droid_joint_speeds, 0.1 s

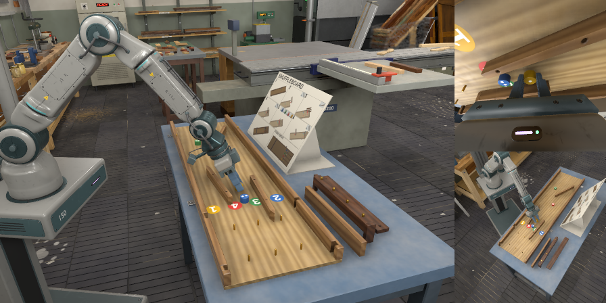R joints -16 40 -7 103 17 12 -14, 661 110 883, 43 7 -90, -17 98 -1, 25. Torso joints 519. Base. Camera 761 -797 1419, -13 90 -42, 99 13 -3

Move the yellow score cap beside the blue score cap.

[-0.01, 0.02, 0.00, 0.01, 0.00, -0.02, 0.01, 0.99, 0.000, 0.000, 0.000, 0.00]
